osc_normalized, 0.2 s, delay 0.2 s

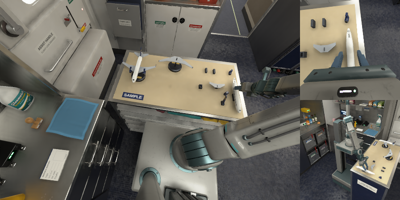R 474 -303 78, 53 1 -85, 2 -100 -1, 45. Base. Camera -14 162 689, 45 9 -89, 19 -98 0

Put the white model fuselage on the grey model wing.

[0.010, -0.001, -0.078, 0.000, 0.000, 0.000, 0.19, 0.000, 0.000, 0.000]
